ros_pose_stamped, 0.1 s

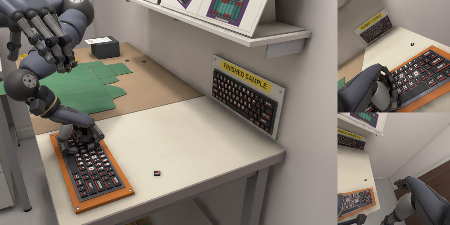R 516 34 313, 0 0 -100, 100 0 0, 96, tips 15 -12 123, 21 106 124, 4 106 125, -13 107 122, -28 104 102. L 471 170 15, 10 -9 -99, -70 -72 0, 13, tips 17 -27 106, 18 -65 108, 7 -44 65, -10 -42 58, -22 -41 53. Base. Camera 891 -382 485, -29 83 -47, 95 32 0
right_pose: {position: {x: 0.5163, y: 0.0342, z: 0.3130}, orientation: {x: -0.707, y: -0.707, z: 0.000, w: 0.000}}
right_gripper: {position: 0.0960}
right_thumb: {thumb_x: 0.0149, thumb_y: -0.0120, thumb_z: 0.1231}
right_index: {index_x: 0.0211, index_y: 0.1056, index_z: 0.1242}
right_middle: {middle_x: 0.0039, middle_y: 0.1063, middle_z: 0.1253}
right_ring: {ring_x: -0.0125, ring_y: 0.1067, ring_z: 0.1216}
right_little: {little_x: -0.0281, little_y: 0.1044, little_z: 0.1022}
left_pose: {position: {x: 0.4714, y: 0.1696, z: 0.0145}, orientation: {x: 0.924, y: -0.377, z: 0.063, w: 0.026}}
left_gripper: {position: 0.0134}
left_thumb: {thumb_x: 0.0173, thumb_y: -0.0265, thumb_z: 0.1062}
left_index: {index_x: 0.0181, index_y: -0.0653, index_z: 0.1077}
left_middle: {middle_x: 0.0066, middle_y: -0.0445, middle_z: 0.0648}
left_ring: {ring_x: -0.0103, ring_y: -0.0418, ring_z: 0.0582}
left_little: {little_x: -0.0217, little_y: -0.0406, little_z: 0.0527}
base: {forward: 0.0000, left: 0.0000, turn_left: 0.000}

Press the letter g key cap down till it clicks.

right_pose: {position: {x: 0.5166, y: 0.0345, z: 0.3129}, orientation: {x: -0.707, y: -0.707, z: 0.000, w: 0.000}}
left_pose: {position: {x: 0.4744, y: 0.1736, z: 0.0207}, orientation: {x: 0.925, y: -0.377, z: 0.047, w: 0.011}}
left_gripper: {position: 0.0214}
left_thumb: {thumb_x: 0.0166, thumb_y: -0.0217, thumb_z: 0.1067}
left_index: {index_x: 0.0164, index_y: -0.0714, index_z: 0.1078}
left_middle: {middle_x: 0.0066, middle_y: -0.0444, middle_z: 0.0710}
left_ring: {ring_x: -0.0098, ring_y: -0.0393, ring_z: 0.0623}
left_little: {little_x: -0.0216, little_y: -0.0401, little_z: 0.0553}
